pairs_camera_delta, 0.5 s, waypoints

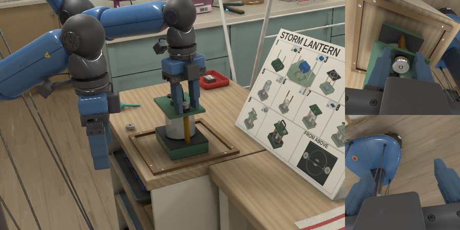R -135 67 817, 9 91 40, 10 39 -92, 94. L 34 -24 1033, 8 91 41, -87 26 -41, 35. Base. Camera 539, -8 -91 -40

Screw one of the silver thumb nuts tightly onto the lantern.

R: position x=+0 y=+0 z=+0 | L: position x=+3 y=-2 z=+4 rotation rx=-3.3 ry=-36.3 rz=-16.3 grip=-20 | base forward=+0 left=+0 turn_left=+0.0
